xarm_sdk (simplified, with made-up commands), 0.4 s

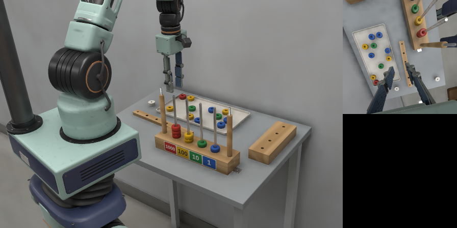R 467 192 165, -2 -1 -100, -98 -18 2, 39. Base. Camera -379 -819 781, 55 68 -49, 75 -66 -7
arm.set_servo_cartesian([466.7, 191.5, 165.4, 179.0, -0.2, -79.6])
arm.set_gripper_position(243)
base.move(0.0, 0.0, 0.0)

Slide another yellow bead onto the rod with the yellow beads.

arm.set_servo_cartesian([506.8, 265.7, 110.2, 179.6, 0.1, -79.6])
base.move(-0.1, -0.1, 0.0)
